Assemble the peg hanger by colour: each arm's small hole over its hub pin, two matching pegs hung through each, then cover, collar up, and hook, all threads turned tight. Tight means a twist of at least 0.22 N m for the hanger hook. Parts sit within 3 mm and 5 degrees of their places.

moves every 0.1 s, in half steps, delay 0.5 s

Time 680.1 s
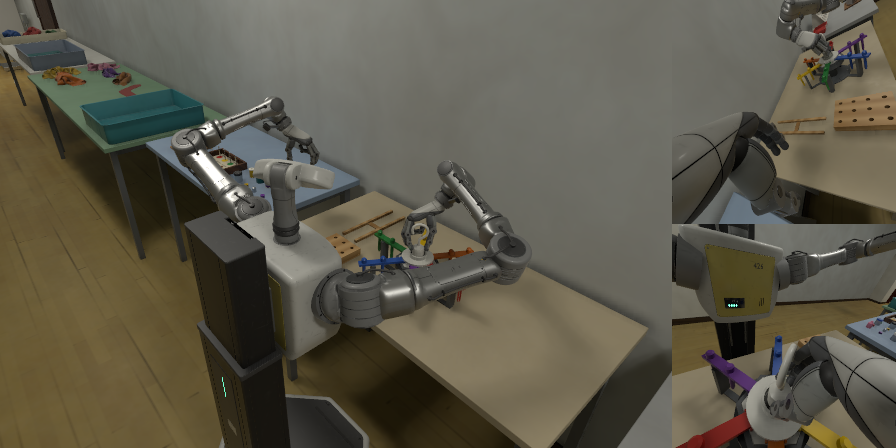C531 R560700539494592461401501517029t515529635i526574636m507575636r489543568e599666473 L462676647500600499402500518064t512489634i525410635m507409635r489456571e373641599

R504498493502550501500
R504498493502554501500e514490431
R504498493500554500500e510484430
R504498493500548500500
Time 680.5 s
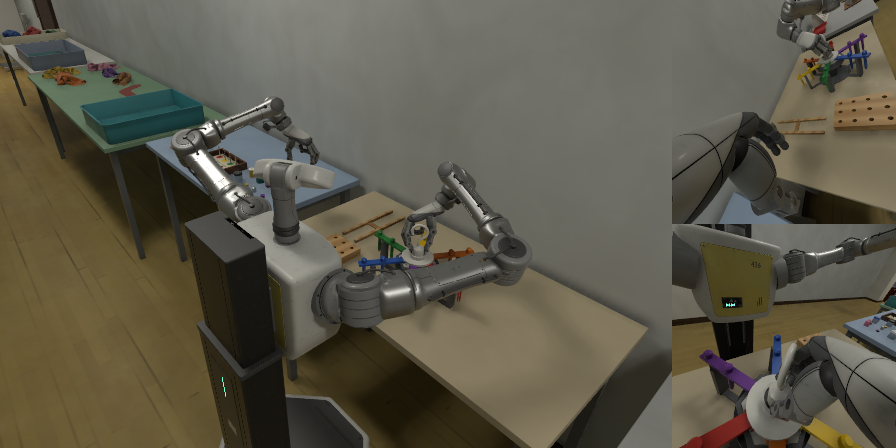C531 R559700539492592461402501522029t515529635i526574636m507575636r489543568e600666471 L462676647500600499402500518064t512489634i525410635m507409635r489456571e373641599

R502498494502538501500
R501498496502522501500
hold
hold
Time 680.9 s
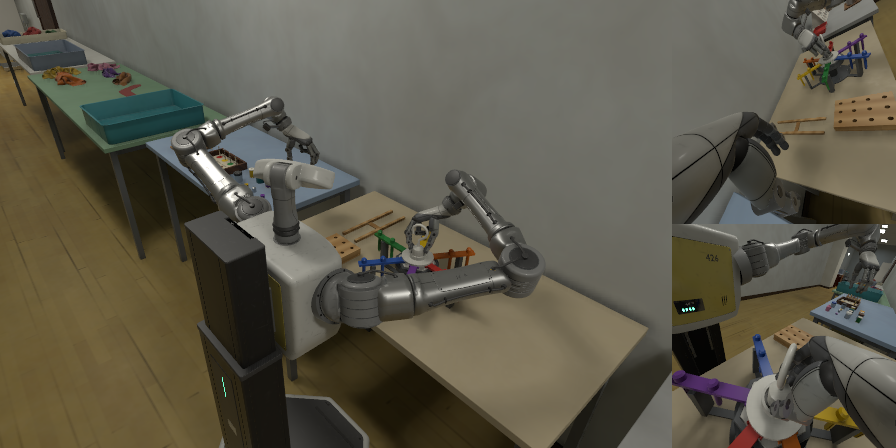C531 R560700538479592466416501555029t515529635i526574636m507575636r489543568e603665458 L462676647500600499402500518064t512489634i525410635m507409635r489456571e373641599

Rt501504499i499497499m500497499
Rt500501500i500499500m500499500
Rt500499500i500501500m500501500
hold
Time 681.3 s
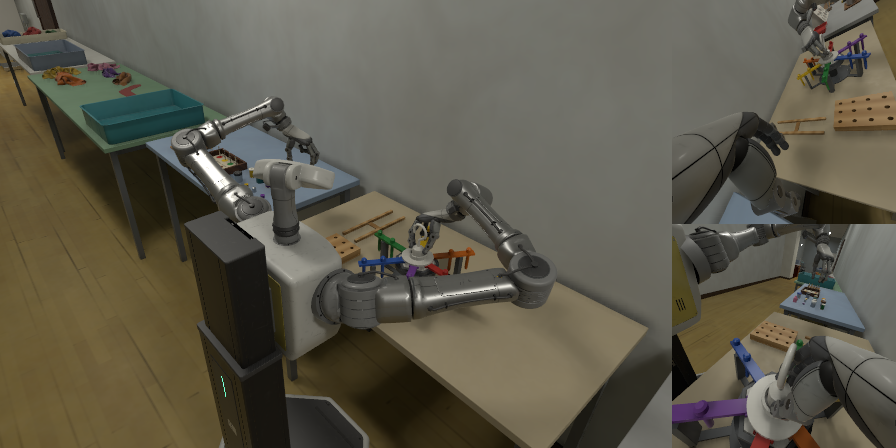C531 R560700538470592474435501576029t515529635i526575636m507575636r489543568e604663448 L462676647500600499402500518064t512489634i525410635m507409635r489456571e373641599

Ri500501500m500501500
Rt500499500i500501500m500501500
Rt500497500i500503500m500503500
Rt499493499i500505499m500506499r500500501
Rt499492499i499506499m500507499r500500502
Rt499495499i499503499m500504499r500500502
Rt500499500i499500500m500500499r500500502
Rt500501500m500498500
Ri500499500m500498500
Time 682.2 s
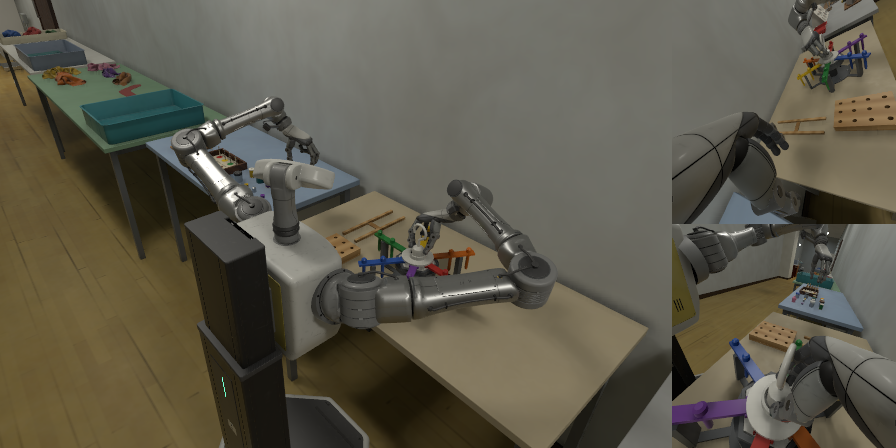C531 R560700538470592474435501576034t515527636i526577636m507577637r489543568e604663448 L462676647500600499402500518064t512489634i525410635m507409635r489456571e373641599

R501496498
R502492499m500499500
R506480502
R511466507
R515448512
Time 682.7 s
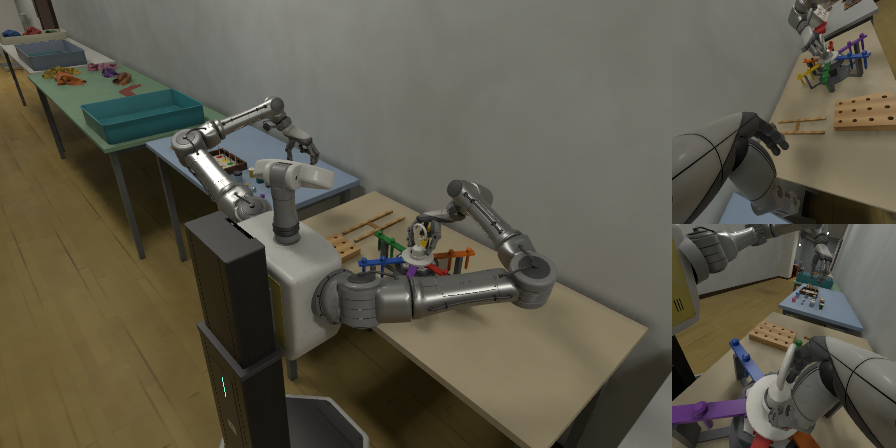C531 R560700538470592474435501576045t514521635i525581636m507582635r489543571e604663448 L462676647500600499402500518064t512489634i525410635m507409635r489456571e373641599

R521434516
R523426516e492462529
R521430516
R512458509
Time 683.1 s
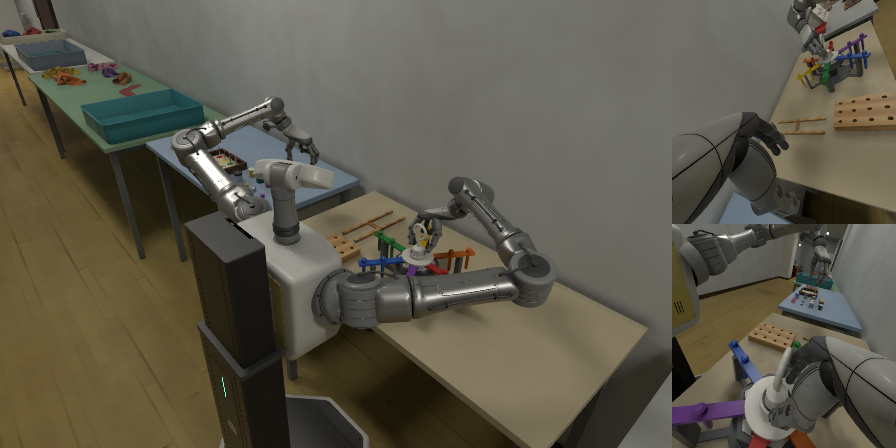C531 R561697539470592474435500576044t514521635i525581635m507581635r489543571e604662448 L462676647500600499402500518064t512489634i525410635m507409635r489456571e373641599

R504486501
hold
hold
R502488499t501503500i500498500m500498500
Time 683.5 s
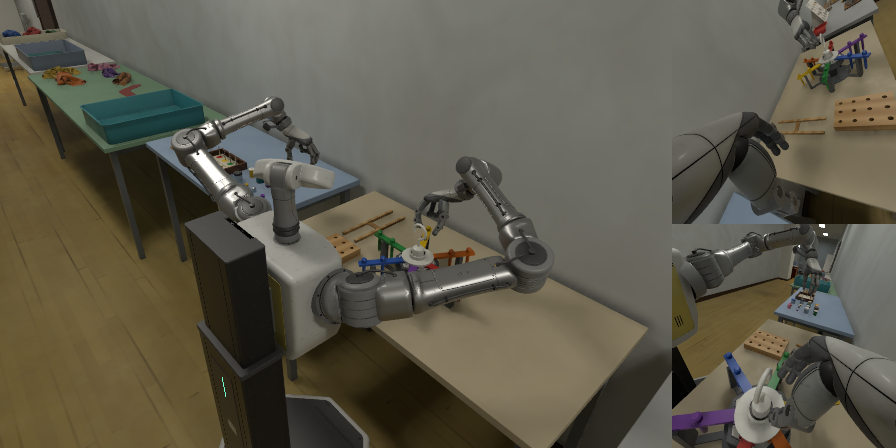C531 R566683543470592474435500576044t514521635i525581635m507581635r489543571e603656453 L462676647500600499402500518064t512489634i525410635m507409635r489456571e373641599

R505478503t501506500i500495500m500495500
R507470506501494498500i500495500m500495500
R505466503500486494500t501506500i500495500m500495500
R497476497501472488500i500495500m500495500
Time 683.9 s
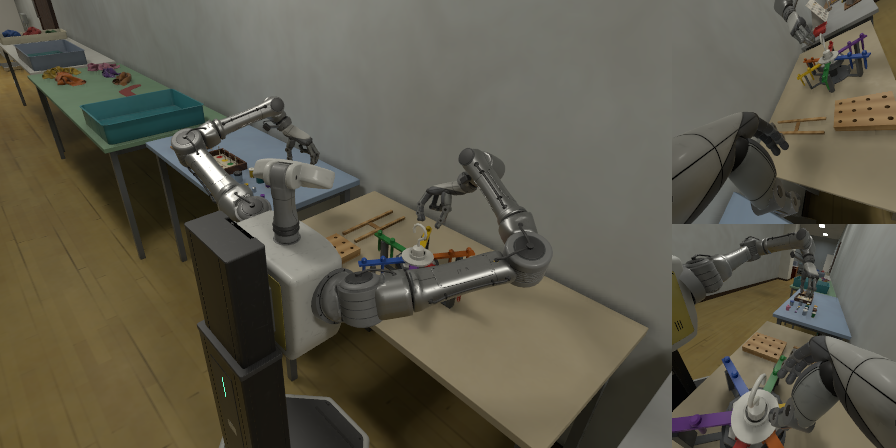C531 R567680544470592474435500576044t514521635i525581635m507581635r489543571e602653455 L462676647500600499402500518064t512489634i525410635m507409635r489456571e373641599

R485490488505454483500t501510498i500496499m500496499r500500499
R476496481509438475500t500501500i500499500m500499500r500500501e486486546
R469498475512424470500t500499500i500499500m500499500e484482545
R468498473518418472500r500500501e488490538
